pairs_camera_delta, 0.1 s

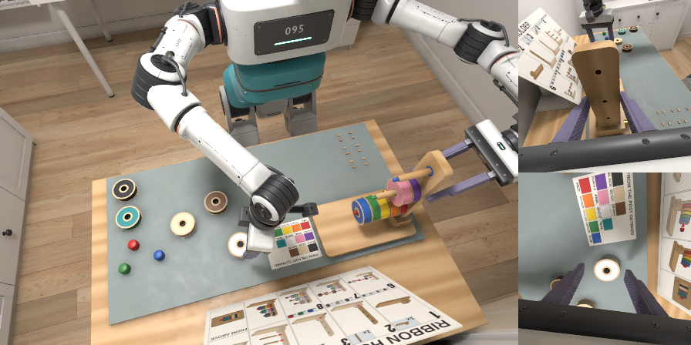R -22 154 731, -19 44 88, -7 89 -46, 79. L 367 25 672, -79 46 40, -25 -85 47, 60. Base. Camera 799, -1 -48 -88

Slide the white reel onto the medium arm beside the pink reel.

R: position x=-20 y=+6 z=+5 rotation rx=-0.8 ry=-5.9 rz=+4.7 | L: position x=+0 y=+0 z=+0 rotation rx=-0.1 ry=-0.1 rz=+0.0 grip=-10 | base forward=+0 left=+0 turn_left=+0.0
